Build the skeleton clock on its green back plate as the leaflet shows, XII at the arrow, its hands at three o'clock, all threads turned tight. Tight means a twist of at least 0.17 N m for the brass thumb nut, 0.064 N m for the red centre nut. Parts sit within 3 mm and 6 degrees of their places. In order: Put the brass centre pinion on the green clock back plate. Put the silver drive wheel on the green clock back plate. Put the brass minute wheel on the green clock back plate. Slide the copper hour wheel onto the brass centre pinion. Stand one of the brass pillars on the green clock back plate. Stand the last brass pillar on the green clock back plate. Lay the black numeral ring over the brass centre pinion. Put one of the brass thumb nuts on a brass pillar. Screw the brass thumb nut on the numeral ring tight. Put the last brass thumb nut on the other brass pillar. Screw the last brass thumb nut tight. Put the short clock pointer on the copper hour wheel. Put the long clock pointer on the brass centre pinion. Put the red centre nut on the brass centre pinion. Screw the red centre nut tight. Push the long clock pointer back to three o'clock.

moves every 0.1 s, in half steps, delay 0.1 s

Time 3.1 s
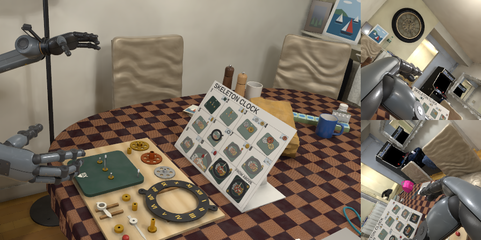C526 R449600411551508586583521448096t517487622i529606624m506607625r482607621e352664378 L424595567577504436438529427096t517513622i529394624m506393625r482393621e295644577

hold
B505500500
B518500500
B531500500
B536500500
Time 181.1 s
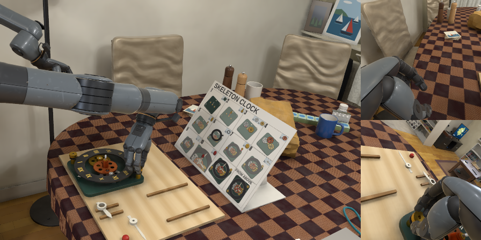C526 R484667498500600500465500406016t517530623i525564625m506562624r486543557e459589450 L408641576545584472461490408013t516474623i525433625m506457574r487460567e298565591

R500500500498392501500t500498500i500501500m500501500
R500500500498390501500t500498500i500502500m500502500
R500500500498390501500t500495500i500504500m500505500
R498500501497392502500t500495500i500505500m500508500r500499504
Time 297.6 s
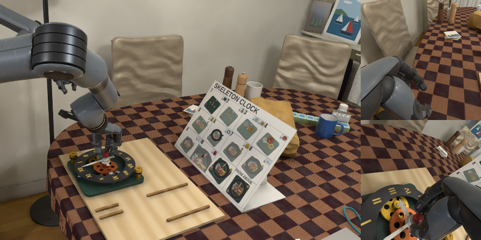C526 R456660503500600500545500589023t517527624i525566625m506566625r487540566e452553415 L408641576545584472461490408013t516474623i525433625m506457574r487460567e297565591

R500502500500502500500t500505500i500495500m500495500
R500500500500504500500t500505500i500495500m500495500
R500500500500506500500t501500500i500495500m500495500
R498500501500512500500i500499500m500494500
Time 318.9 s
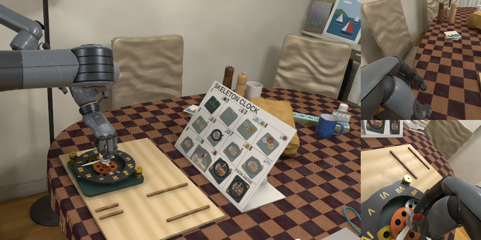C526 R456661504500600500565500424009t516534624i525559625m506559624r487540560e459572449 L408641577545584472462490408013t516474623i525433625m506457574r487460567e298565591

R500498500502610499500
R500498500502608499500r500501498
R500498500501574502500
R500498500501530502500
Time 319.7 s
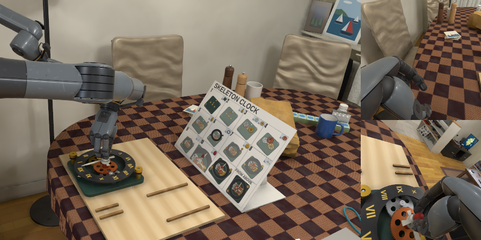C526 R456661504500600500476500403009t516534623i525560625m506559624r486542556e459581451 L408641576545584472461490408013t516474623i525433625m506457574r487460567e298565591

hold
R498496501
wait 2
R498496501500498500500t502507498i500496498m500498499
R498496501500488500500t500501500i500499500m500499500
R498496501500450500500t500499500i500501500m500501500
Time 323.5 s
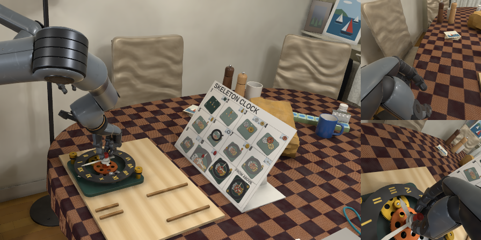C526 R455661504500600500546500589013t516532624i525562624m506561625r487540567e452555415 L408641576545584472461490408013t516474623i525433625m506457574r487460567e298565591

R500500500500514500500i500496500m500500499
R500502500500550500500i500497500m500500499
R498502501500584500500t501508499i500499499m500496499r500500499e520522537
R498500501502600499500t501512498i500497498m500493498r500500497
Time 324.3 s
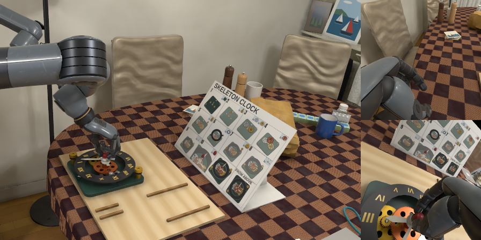C526 R455661504499600500600501505009t517534624i525560624m506559625r487540563e458562431 L408641577545584472462490408013t516474623i525433625m506457574r487460567e297565591

R501498502502612499500r500500497e503538577
R501498502502610499500
R501498502502608499500r500501497
R502498499502610499500
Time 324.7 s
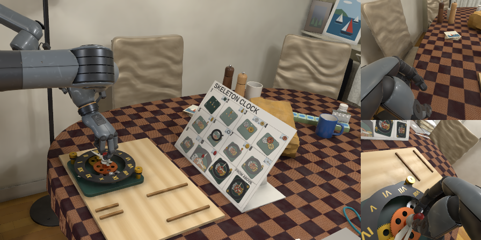C526 R456661504500600500571500429009t516534623i525560624m506560625r487541560e459570447 L408641577545585472462490408013t516474623i525433625m506457574r487460567e298565591

R502498499502610499500
R502498499502610499500m500492497r500501498
R502498499502604499500e501526497
R500498500502566499500
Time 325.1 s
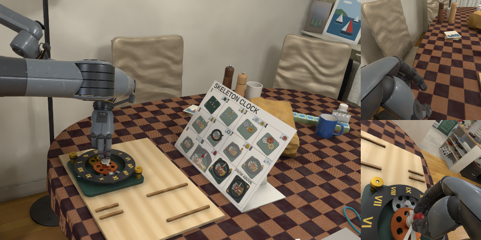C526 R456661504500600500496500400009t516534623i525560624m506560625r487542557e459580451 L408641577545585472462490408013t516474623i525433625m506457574r487460567e298565591

R500498500502524499500
hold
R500498500500500500500t502508498i500497499m500493497r500501500
hold
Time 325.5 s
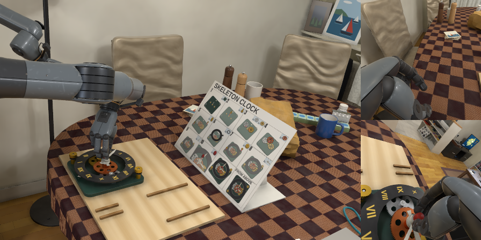C526 R456661504500600500476500403009t516534623i525560624m506560625r486542556e459582451 L408641576545584472461490408013t516474623i525433625m506457574r487460567e298565591

hold
hold
hold
R498496501
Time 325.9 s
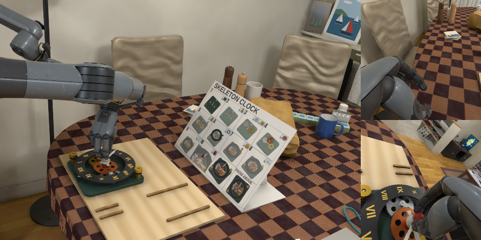C526 R456661504500600499476499403010t517534624i525560624m506560625r486543556e459582451 L408641576545584472461490408013t516474623i525433625m506457574r487460567e298565591

hold
hold
hold
R500496500500498500500t500505499i500498500m500496499
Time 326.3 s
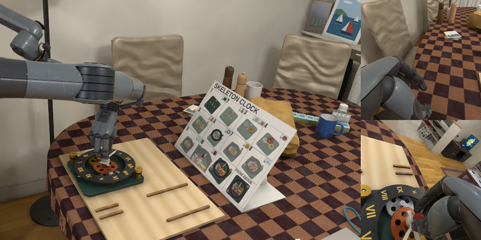C526 R456661504500600499476499403010t517534624i525560625m506560625r486543556e459582451 L408641576545585472461490408013t516474623i525433625m506457574r487460567e298565591

R500498500500490500500t500501500i500499500m500499500
R498498501500452500500t500499500i500501500m500501500
R498498501500412500500t500498500i500502500m500502500
R498498501498394501500t500498500i500502500m500502500
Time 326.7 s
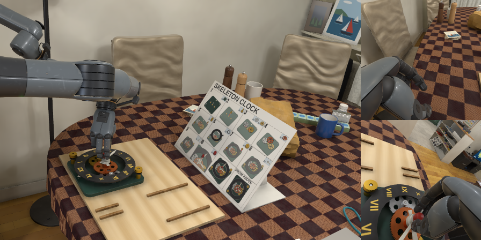C526 R456661504500600500501500400012t517533624i525562625m506561626r486543556e459580451 L408641576545585472461490408013t516474623i525433625m506457574r487460567e298565591

R498498501498390501500t500497500i500502500m500503500
R497500499498390501500t500495500i500505500m500506499r500499503
R499500498497390499500m500506499r500499505
R497500499497390499500i500502500m500503499r500499505
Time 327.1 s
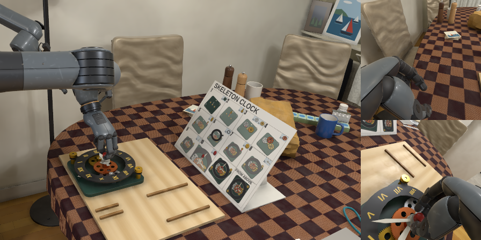C526 R456661504500600500575501433021t517529624i525566625m506566625r487543558e459572449 L408641577545584471461490408013t516474623i525433625m506457574r487460567e298565591

R496500498498392501500r500499505
R498500497498392501500m500499500r500499505
R499498498498392501500r500499504
R499498498498392501500r500499503
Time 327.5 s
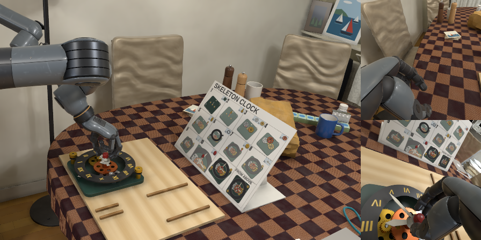C526 R455661504500600500600500509024t517527624i525567625m506567625r487541565e459564435 L408641576545584471461490408013t516474623i525433625m506457574r487460567e298565591

R500500496498392501500e475472406
R500500496499400503500
R501500497498406504500
R503500498501432502500
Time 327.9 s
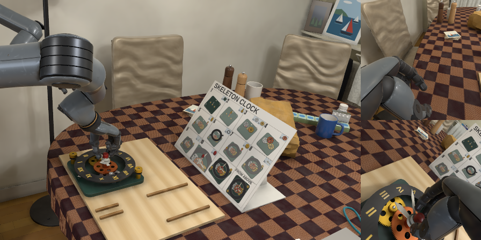C526 R455661503500600499564501577024t517527624i525567625m506567625r487540567e454558417 L408641576545584472461490408013t516474623i525433625m506457574r487460567e298565591

R505498501503470501500
R504500500501494502500
hold
hold
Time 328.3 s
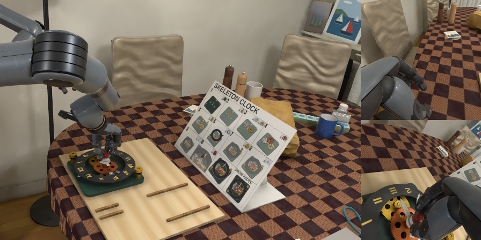C526 R455661504500600500545500589024t517527624i525567625m506567625r487540567e452556413 L408641576545584472461490408013t516474623i525433625m506457574r487460567e298565591

Rt500506500i499494500m500495500
hold
R500500500500502500500t500506500i499493500m500495500
R500500500500504500500t500505500i499493500m500495500
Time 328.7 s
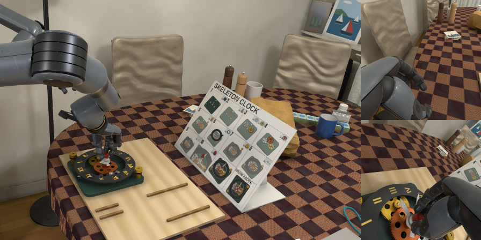C526 R456661504500600500545500589014t517532624i525562625m506563625r487540567e452556413 L408641576545584472461490408013t516474623i525433625m506457574r487460567e298565591

R500500500500504500500t500500499i500498500m500495500
R500500500500512500500i500499499m500494500
R498502501500546500500t501507498i500494498m500498499
R498502501500580500500t501512498i499492498m500498498r500500497
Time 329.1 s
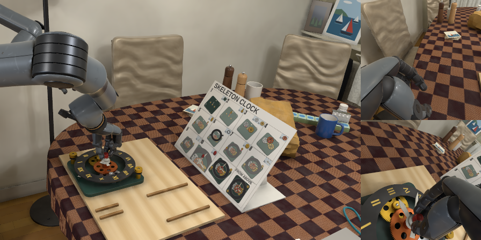C526 R456661504500600500553500585012t516531624i525560625m506559626r487540567e452557413 L408641576545584472462490408013t516474623i525433625m506457574r487460567e298565591

R498500501502600499500t501513497i499492498m500497497
R499500503501608497500t502513496m500495497r500500497
R501500502501610497500t503513496i499491497m500494497r500500497
R501498502501610497500r500500497
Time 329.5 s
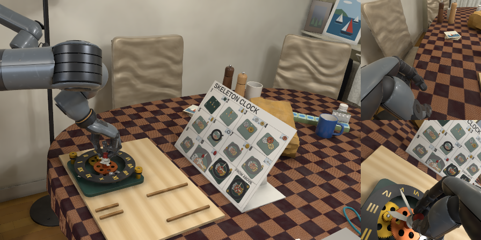C526 R455661504499600500597501526009t515534624i525559625m506560625r487540564e457563425 L408641576545585472462490408013t516474623i525433625m506457574r487460567e298565591

R501498502501610497500r500500497e508530593
R501498502502612499500r500500497e501526585
R501498502502612499500
R500498500502610499500r500501497
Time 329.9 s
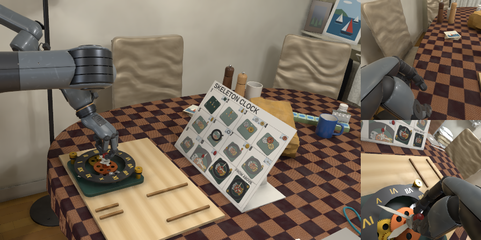C526 R456661504500600501585501447009t516534624i525558625m506560624r487540560e460569443 L408641577545585472462490408013t516474623i525433625m506457574r487460567e297566591

R500498500500608500500
R500498500500610500500e497534527
R500498500502608499500r500501499
R500498500502606499500
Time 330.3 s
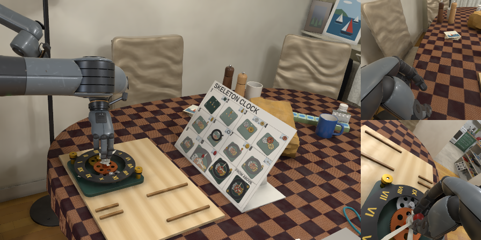C526 R456661504500600500518500402009t516534624i525559625m506560624r487541557e459578451 L408641576545585472462490408013t516474623i525433625m506457574r487460567e298565591

R500498500502572499500
R498498501502528499500
R498498501t503511497i499492497m500495498r500501500
R498498501500500500500t502510497m500496498
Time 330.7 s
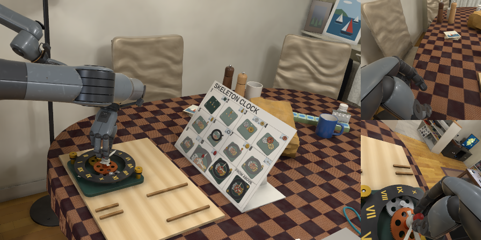C526 R456661504500600500476500403009t516534624i525559625m506560624r487542557e460583450 L408641576545585472461490408013t516474623i525433625m506457574r487460567e298565591

Rt502511497m500495498
Rt502510497i499493497m500496498
R498498501500496500500t501504499i500497499m500498499
R498498501500492500500t500499500i500501500m500501500
